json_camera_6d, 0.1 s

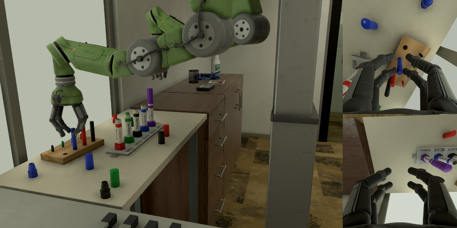R -56 -173 1420, 2 97 25, -33 25 -91, 35, tips 18 -26 147, 18 26 146, -18 26 146, -18 -26 146. L -326 55 1021, 2 97 26, -100 0 8, 23, tips 19 20 147, 18 -20 147, -18 -13 145, -18 14 144. Base. Camera 398, -2 -97 -25
{"right": {"position": [-0.056, -0.173, 1.420], "rotation": [0.944, 0.062, -0.324, -0.329, 0.246, -0.912], "gripper": 0.035, "thumb": [0.018, -0.026, 0.147], "index": [0.018, 0.026, 0.146], "middle": [-0.018, 0.026, 0.146], "ring": [-0.018, -0.026, 0.146]}, "left": {"position": [-0.326, 0.055, 1.021], "rotation": [-0.076, 0.258, -0.963, -0.997, 0.002, 0.079], "gripper": 0.023, "thumb": [0.019, 0.020, 0.147], "index": [0.018, -0.020, 0.147], "middle": [-0.018, -0.013, 0.145], "ring": [-0.018, 0.014, 0.144]}, "base": [0.000, 0.000, 0.000]}

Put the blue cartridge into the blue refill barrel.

{"right": {"position": [-0.056, -0.173, 1.420], "rotation": [0.944, 0.061, -0.324, -0.329, 0.246, -0.912], "gripper": 0.036, "thumb": [0.018, -0.026, 0.147], "index": [0.018, 0.026, 0.147], "middle": [-0.018, 0.026, 0.147], "ring": [-0.018, -0.026, 0.147]}, "left": {"position": [-0.326, 0.049, 1.019], "rotation": [-0.077, 0.257, -0.963, -0.997, 0.004, 0.081], "gripper": 0.023, "thumb": [0.019, 0.020, 0.147], "index": [0.018, -0.019, 0.147], "middle": [-0.018, -0.009, 0.143], "ring": [-0.018, 0.010, 0.143]}, "base": [0.000, 0.000, 0.000]}
